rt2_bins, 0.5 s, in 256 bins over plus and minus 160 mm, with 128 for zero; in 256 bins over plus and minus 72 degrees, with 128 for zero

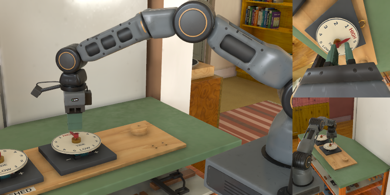R 509 385 107, 0 1 -100, 92 -39 0, 21. Base. Camera -388 815 523, 75 -57 -33, -60 -80 2

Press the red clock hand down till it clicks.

0 128 129 166 128 128 128 119 128 128 128
